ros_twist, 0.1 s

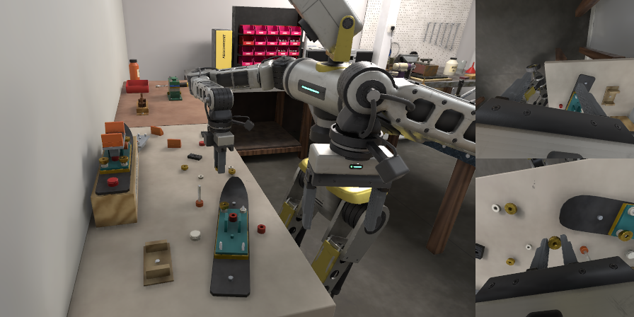R 331 -107 78, 0 -1 -100, 7 100 -1, 24. L 333 391 217, 0 1 -100, 90 -43 0, 88. Base. Camera 663 697 514, -40 -81 -42, -91 42 3

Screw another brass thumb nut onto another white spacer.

right_twist: {linear: {x: -0.020, y: 0.235, z: 0.001}, angular: {x: 0.02, y: -0.09, z: 1.46}}
right_gripper: {position: 0.000}
left_twist: {linear: {x: 0.000, y: 0.000, z: 0.000}, angular: {x: 0.00, y: 0.00, z: 0.00}}
left_gripper: {position: 0.088}
cmd_vel: {linear: {x: 0.000, y: 0.000}, angular: {z: 0.00}}
